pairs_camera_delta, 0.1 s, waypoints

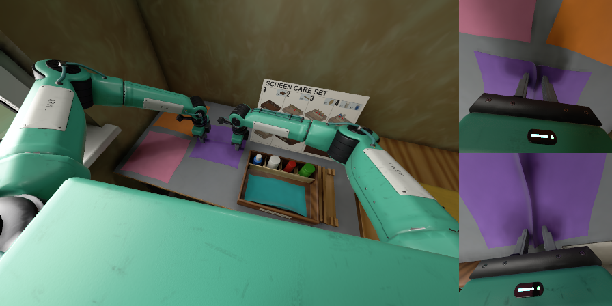R 43 -37 784, -1 54 84, 26 -82 52, 28. L -136 -76 808, -1 54 84, 26 -81 52, 28. Base. Head 12 57. Camera 655, 0 -54 -84

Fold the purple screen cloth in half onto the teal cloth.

R: position x=+0 y=+2 z=+2 rotation rx=-0.2 ry=-0.3 rz=-0.2 grip=-6 | L: position x=+0 y=+2 z=+1 rotation rx=-0.4 ry=-0.1 rz=-0.2 grip=-5 | base forward=+0 left=+0 turn_left=+0.0 | head pan=-0.9 tilt=-0.4
